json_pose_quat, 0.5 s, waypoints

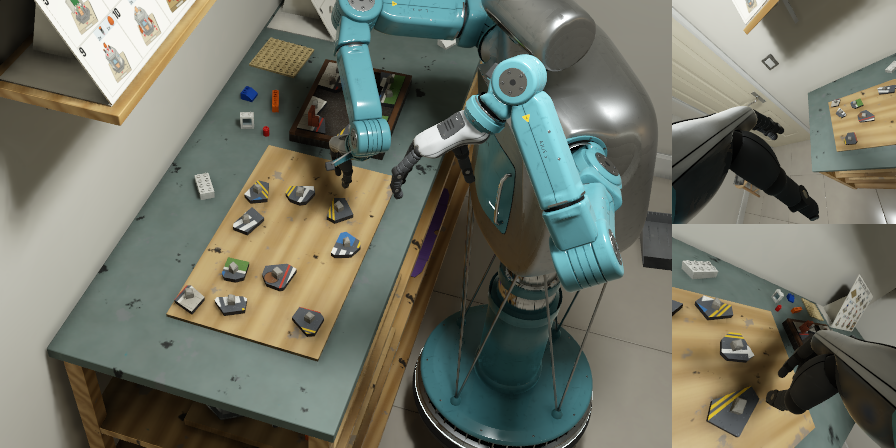R 427 -136 82, 0 0 -100, 15 -99 0, 13, tips 15 27 125, 15 67 125, 7 44 74. L 388 311 475, 0 0 -100, -100 0 0, 96, tips 15 12 123, 21 -106 124, 4 -106 125. Base. Camera 788 1345 1509, -16 -68 -72, -98 21 2
{"right": {"position": [0.427, -0.136, 0.082], "rotation": [0.002, 0.997, 0.075, -0.002], "gripper": 0.013, "thumb": [0.015, 0.027, 0.125], "index": [0.015, 0.067, 0.125], "middle": [0.007, 0.044, 0.074]}, "left": {"position": [0.388, 0.311, 0.475], "rotation": [0.001, 0.707, -0.707, -0.002], "gripper": 0.096, "thumb": [0.015, 0.012, 0.123], "index": [0.021, -0.106, 0.124], "middle": [0.004, -0.106, 0.125]}, "base": [0.000, 0.000, 0.000]}

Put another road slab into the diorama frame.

{"right": {"position": [0.441, -0.099, 0.068], "rotation": [0.001, 0.977, 0.213, -0.001], "middle": [0.006, 0.044, 0.074]}, "left": {"position": [0.387, 0.310, 0.476], "rotation": [-0.001, 0.707, -0.707, 0.000]}, "base": [0.000, 0.001, 0.000]}
